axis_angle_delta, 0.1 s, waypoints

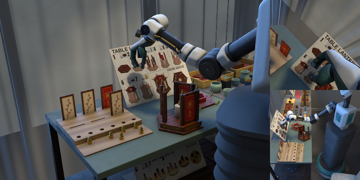R 627 -401 208, 1 2 -100, 96 -29 1, 21, tips 15 29 125, 24 65 126, 6 65 126, -10 40 67, -21 39 60. Base. Camera -24 815 611, 46 -82 -36, -88 -47 -5

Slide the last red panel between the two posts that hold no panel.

position: 4.0 -0.7 -0.7; rotation: -0.04 0.04 -1.00 18.1; gripper: 2.1; thumb: 0.0 -0.1 0.0; index: 0.0 0.0 0.0; middle: 0.0 0.0 0.0; ring: 0.0 0.0 0.0; little: 0.0 0.0 0.0
base: 0.1 0.0 0.0
